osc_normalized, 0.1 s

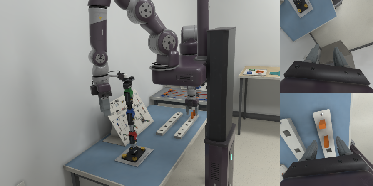R 172 -523 57, 0 0 -100, -100 0 0, 62. L 235 412 427, 0 -1 -100, -78 62 0, 48. Base. Camera -364 1106 762, 50 -82 -29, -86 -50 -8

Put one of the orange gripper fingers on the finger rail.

[0.003, -0.001, 0.001, 0.000, 0.000, 0.000, 0.53, 0.000, 0.000, 0.000, 0.000, 0.000, 0.000, -0.03, 0.000, 0.000, 0.000]
